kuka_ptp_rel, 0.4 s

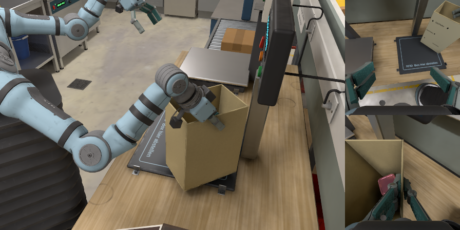R joints 41 42 91 40 -92 3, 545 -429 267, 64 -3 -77, -5 -100 -1, 3. L joints 71 -2 72 32 -111 -30, 582 76 374, 39 -52 -76, -79 -61 1, 120. Torso joints 480. Camera 113 -927 775, 40 70 -60, 87 -49 1

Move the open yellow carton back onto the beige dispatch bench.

R: PTP_REL {A1 2.22, A2 6.11, A3 -11.72, A4 -2.76, A5 5.91, A6 3.29}
R: GRIP(0.0)
